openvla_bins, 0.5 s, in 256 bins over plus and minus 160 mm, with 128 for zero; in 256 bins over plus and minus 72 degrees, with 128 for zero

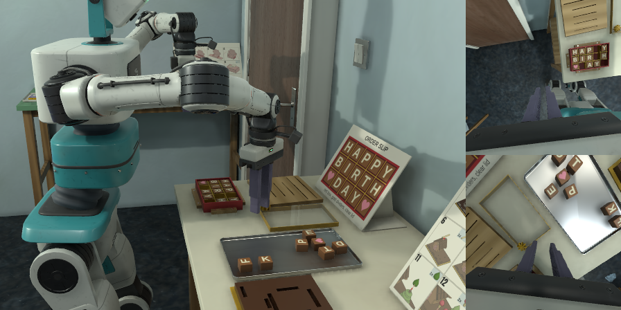R 68 127 1189, -2 94 33, -59 26 -77, 33. L -148 -151 1486, -1 95 33, 20 32 -92, 14. Base. Camera 562, 2 -95 -33

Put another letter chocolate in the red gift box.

186 156 51 129 80 111 66 128 128 128 128 128 128 27 128 128 128
